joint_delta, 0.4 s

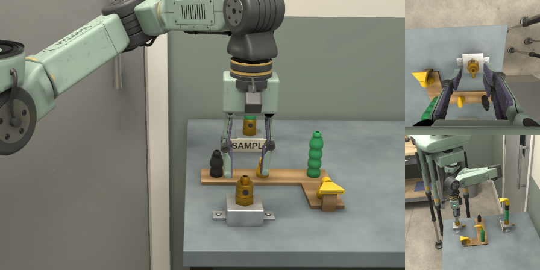R joints -36 105 73 116 69 98 34, 596 -173 940, 0 0 -100, -89 46 0, 46. Torso joints 600. Base. Camera 186 -847 1291, 41 84 -36, 90 -43 1

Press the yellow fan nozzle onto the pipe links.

R485547513440471491298504
